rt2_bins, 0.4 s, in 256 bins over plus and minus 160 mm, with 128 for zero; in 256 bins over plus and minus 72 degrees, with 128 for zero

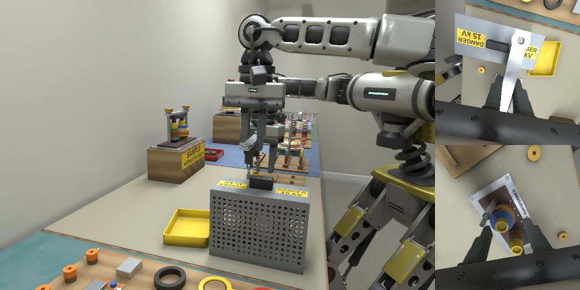R 447 -23 101, 0 1 -100, -69 73 0, 55. L 544 171 212, 0 0 -100, 86 -51 0, 17. Base. Camera 738 704 335, -22 -95 -22, -98 22 2

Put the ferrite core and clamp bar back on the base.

0 61 130 118 128 128 138 168 99 56 125 128 128 128 255 128 128 128
